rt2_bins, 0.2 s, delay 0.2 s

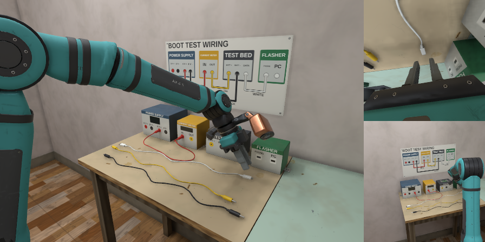R 704 -327 56, 5 -51 -86, 99 11 0, 26. Camera 56 -534 439, 76 56 -33, 58 -81 -3

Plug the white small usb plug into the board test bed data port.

0 128 128 128 128 128 127 195
